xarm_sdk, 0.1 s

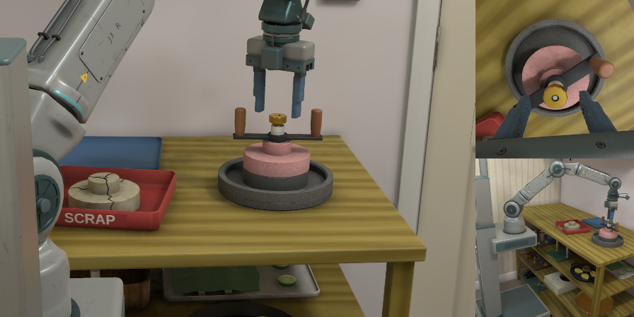R 556 -390 156, 1 0 -100, -55 -83 -1, 60. Base. Camera -789 -176 519, 94 -10 -32, -10 -99 2
arm.set_servo_cartesian([556.1, -389.8, 156.1, -179.6, -0.3, -33.5])
arm.set_gripper_position(467)
base.move(0.0, 0.0, 0.0)

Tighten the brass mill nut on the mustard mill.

arm.set_servo_cartesian([550.2, -385.2, 195.8, -179.6, -0.3, -30.3])
